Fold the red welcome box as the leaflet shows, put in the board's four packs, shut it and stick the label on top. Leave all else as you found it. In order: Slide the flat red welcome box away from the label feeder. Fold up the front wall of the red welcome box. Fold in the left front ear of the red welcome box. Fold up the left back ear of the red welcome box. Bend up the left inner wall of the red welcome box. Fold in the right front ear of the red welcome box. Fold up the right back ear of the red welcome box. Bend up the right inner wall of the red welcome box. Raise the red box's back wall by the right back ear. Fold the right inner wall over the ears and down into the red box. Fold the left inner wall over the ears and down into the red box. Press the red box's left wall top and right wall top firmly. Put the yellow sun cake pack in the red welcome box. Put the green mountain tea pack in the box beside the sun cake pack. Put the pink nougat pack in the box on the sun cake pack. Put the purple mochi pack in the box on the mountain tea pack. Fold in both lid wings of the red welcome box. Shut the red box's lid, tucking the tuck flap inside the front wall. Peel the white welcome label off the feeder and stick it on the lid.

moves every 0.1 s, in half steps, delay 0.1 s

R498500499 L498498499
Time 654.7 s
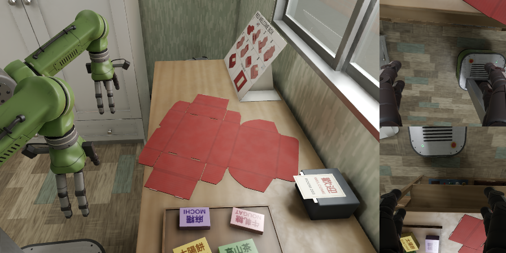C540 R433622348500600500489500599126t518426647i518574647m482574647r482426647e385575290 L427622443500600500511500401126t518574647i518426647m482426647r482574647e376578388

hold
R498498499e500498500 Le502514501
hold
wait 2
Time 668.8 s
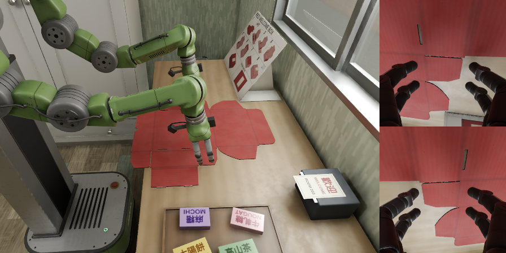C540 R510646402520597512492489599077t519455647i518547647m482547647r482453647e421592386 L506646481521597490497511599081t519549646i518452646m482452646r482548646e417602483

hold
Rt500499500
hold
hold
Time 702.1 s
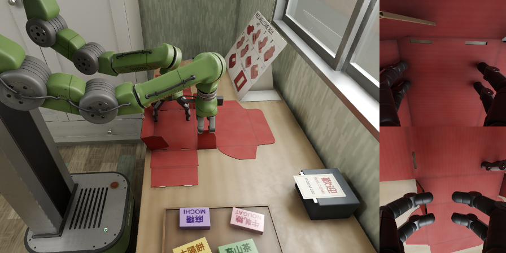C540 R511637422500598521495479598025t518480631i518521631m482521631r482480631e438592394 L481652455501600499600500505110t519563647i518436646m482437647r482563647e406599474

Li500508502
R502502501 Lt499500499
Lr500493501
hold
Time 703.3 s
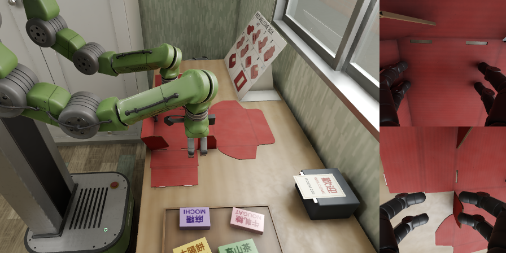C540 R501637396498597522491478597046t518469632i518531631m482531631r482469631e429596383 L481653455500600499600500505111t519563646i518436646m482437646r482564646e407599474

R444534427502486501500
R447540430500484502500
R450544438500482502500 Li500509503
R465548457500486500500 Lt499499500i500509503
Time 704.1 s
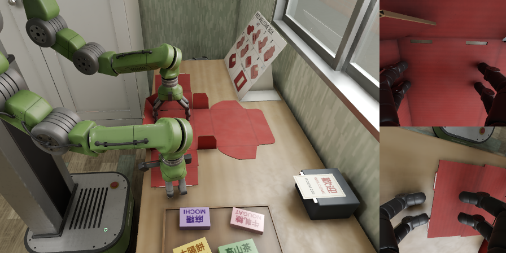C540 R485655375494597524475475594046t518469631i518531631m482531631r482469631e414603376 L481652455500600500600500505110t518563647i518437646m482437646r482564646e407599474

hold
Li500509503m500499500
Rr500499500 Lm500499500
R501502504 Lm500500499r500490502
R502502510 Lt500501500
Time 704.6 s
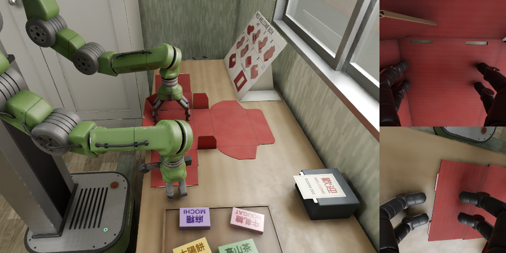C540 R485656375494597523475476594045t518470630i518531631m482531631r482470630e414604376 L480652455500600500600500505109t518562647i518437647m482436647r482564647e407599474

R502500516
R501500520 Lm500501500
R500500518501500498500
R499498513505500485500 Lr500489502
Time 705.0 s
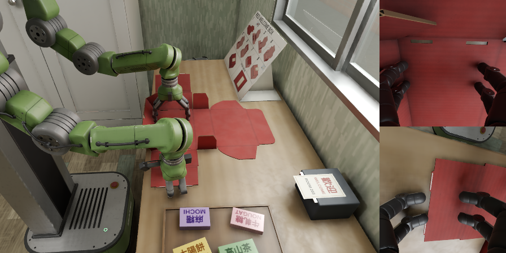C540 R485655377494597523475476594046t518469631i518531631m482531631r482468630e414604377 L480652455500600500600500505110t518563647i518437646m482436646r482564646e407599474

R498496509508500471500r500503500
R497496507509502467500r500506499
R497496507506506466500 Lm500502501
R500498508502512467500r500508499
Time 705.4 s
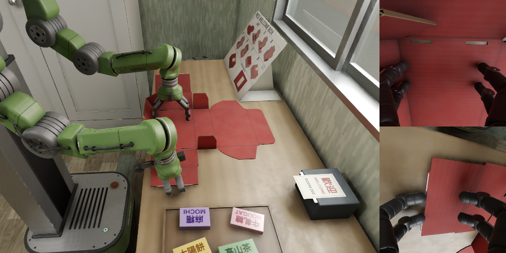C540 R485654378511596527472477593046t518469631i518531631m482531631r482464631e404608378 L480653455500600501600500505110t518563647i518437646m482436646r482564646e407599474

R503500512499518471500r500508498 Lr500488503
R505500511500526482500r500509498 Lt501499500
R507500513500532490500r500509498
R507502513499534496500r500509498 Lm500503501
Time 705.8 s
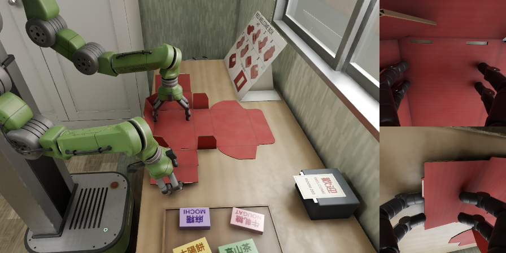C540 R486654379534591524481482596046t518469631i518531631m482531631r482466631e391612381 L480652455500600500600500505110t518563647i518437647m482436646r482564646e407599474

R507502513500536498500r500509498 Lr500487503
R509502512502536500500r500509498
R509500512502536501500r500509498
R506488509501532504500r500509497 Lm500504501
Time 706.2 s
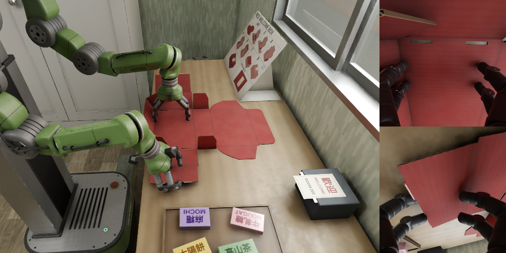C540 R488654380541590513507482598047t518468631i518531631m482531631r482467631e387613382 L480652455500600500600500505110t519563647i518437647m482436647r482564646e407599474

R506472507501522504500t500502499r500509497 Lr500486503
R501456514503502505500 Lt499500500
R497444523504484509500
R495438532508476515500r500505499 Lm500505501
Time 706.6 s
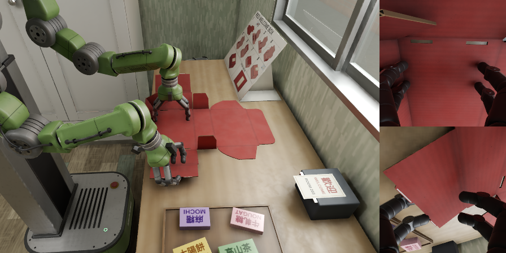C540 R488648381541591509521482596046t518469631i518531631m482531631r482472629e390612382 L480652455500600500600500505110t519563647i518437647m482436647r482564646e407599474

R495436540511474520500r500504500
R496438552510476524500r500502501 Lr500485503
R497444566508478527500r500501501
R496460579506478527500t500502499r500500502 Lm500506501
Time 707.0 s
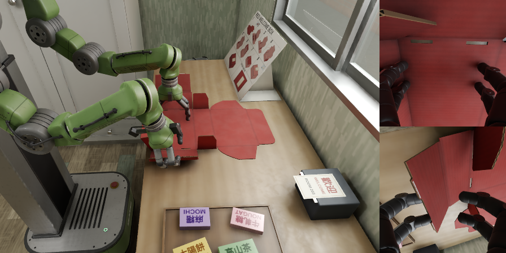C540 R486634389526594520507477597046t518469631i518531631m482531631r482474629e401606381 L480652455500600500600500505110t518563647i518437647m482436647r482564646e407599474

R496478587504480526500r500499502
R496494589503484522500r500498501
R496506589502486516500r500498501e528474522 Lt501500500r500484503e481518505
R498516587502492510500r500498501e516488525
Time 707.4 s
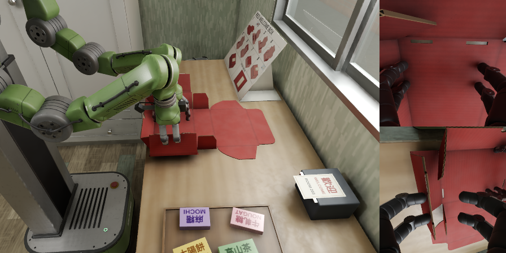C540 R485628407505597525497475597045t518470630i518531631m482531631r482472630e412599385 L480652455500600500600500505110t518563647i518437646m482436646r482564646e407599474

R497518577501498506500t500500501r500498501 Lm500507501
R500498525t500499501r500499500
R503472470498500500500r500499500
R505458443496500501500t500499500 Lr500483503
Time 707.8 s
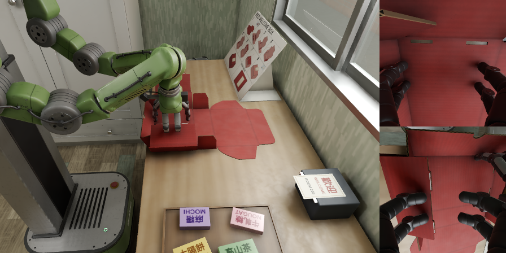C540 R484630420499597525495475597045t518470631i518531631m482531631r482469631e414597389 L480652455500600500600500505110t519563647i518437646m482437646r482564646e407600474

R505454441494500499500
R506454445490500500500
R505456450488500501500 Lt499500500
R503472469
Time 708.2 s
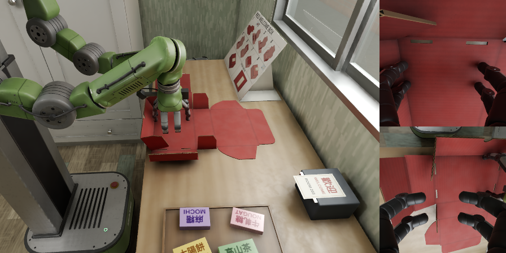C540 R484622409499598522495478597046t518469631i518531631m482531631r482469631e415588386 L480652455500600500600500505110t519563647i518437646m482437646r482564646e407600474

hold
Lr500482504
Re492478500 Le481518505
hold
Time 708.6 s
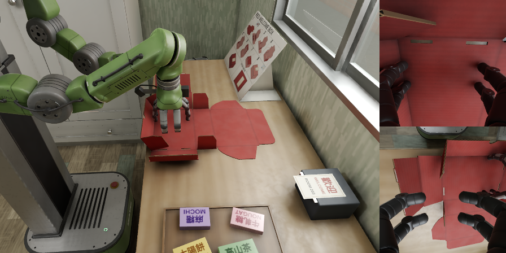C540 R484617403499598518495482598046t518469631i518531631m482531631r482469631e414584385 L480652455500600500600500505110t518563647i518437647m482437646r482564646e407600474

Li500509503
Lr500482503
Lm500505502
hold
R505500503
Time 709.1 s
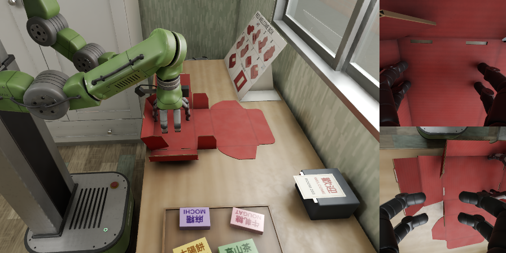C540 R484617403499598518495482598046t518469631i518531631m482531631r482469631e413581385 L481652455500600500600500505110t518563647i518437647m482437646r482563647e407600474

R507502504
hold
hold
R507504504498500499500t500502500i500499500m500499500r500501500 Lr500482502
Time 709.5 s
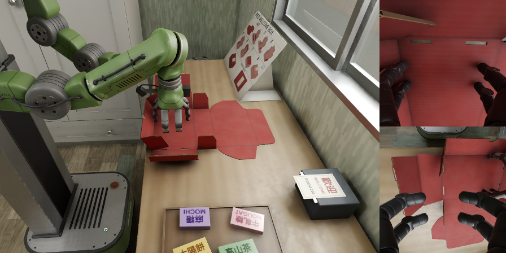C540 R485617403499598518495482598046t518469631i518531631m482531631r482469631e414581385 L481652456500600500600500505110t518563647i518437647m482437647r482563647e407600474

R544512512494500491500t500506500i500494500m500494500r500507500
R583522520488500484500t500506500i500490500m500490500r500510500
R600528524486502483500t500505500i500495500m500495500r500505500
R602534523487502480500t500503500i500495500m500495500r500506500
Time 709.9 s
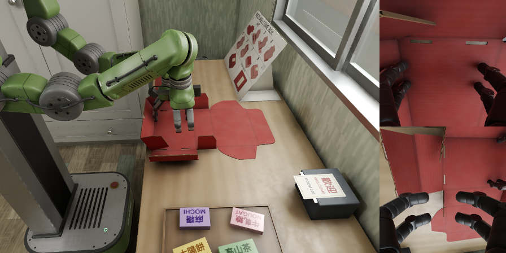C540 R497620406506599512494489599034t518474631i518525631m482525631r482476631e420584387 L481652456500600500600500505110t518563647i518437647m482437647r482563646e407600474

R599540520489502478500i500497500m500497500 Lt501500500
R592546517491502478500t500502500 Li500510502r500482503
R579550512493502481500t500503500
R562552510496502482500t500500499i500497499m500497499r500503499
